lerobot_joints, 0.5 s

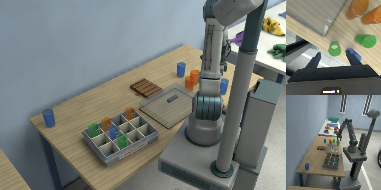R joints 67 27 -14 118 11 36 -109, 153 -429 139, 1 0 -100, 37 -93 0, 84. Torso joints 600. Base. Camera -216 977 1076, 41 -69 -59, -86 -51 -1
{"j1.pos": 66.5, "j2.pos": 26.9, "j3.pos": -13.6, "j4.pos": 117.8, "j5.pos": 10.8, "j6.pos": 36.5, "j7.pos": -109.1, "grip.pos": 76, "t1.pos": 599.7, "forward.pos": 0.0, "left.pos": 0.0, "turn_left.pos": 0.0}

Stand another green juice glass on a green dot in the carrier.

{"j1.pos": 68.2, "j2.pos": 29.6, "j3.pos": -12.9, "j4.pos": 116.9, "j5.pos": 11.6, "j6.pos": 34.4, "j7.pos": -110.7, "grip.pos": 76, "t1.pos": 599.7, "forward.pos": 0.0, "left.pos": 0.0, "turn_left.pos": 0.0}
